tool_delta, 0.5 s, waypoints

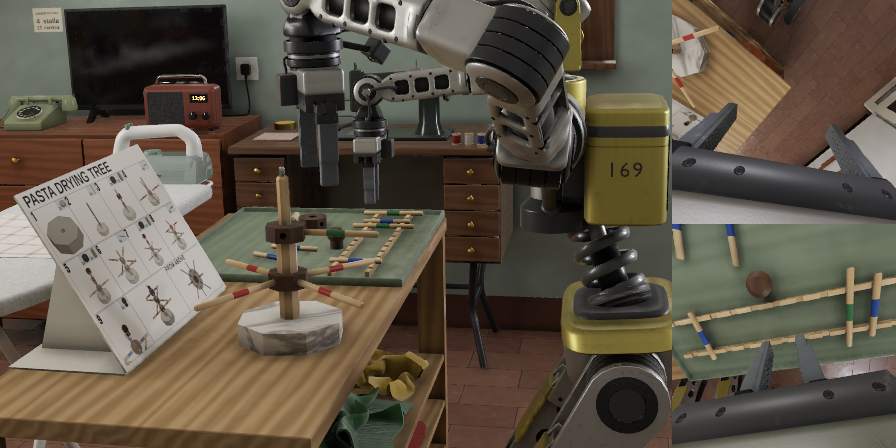R 52 483 2172, -1 100 -5, 21 5 98, 29. L -31 255 1327, 0 100 0, 22 0 -98, 110. Base. Camera 1391, -1 24 97, 100 4 0

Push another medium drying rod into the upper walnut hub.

R509607516494500502500 L500500500 B500500500
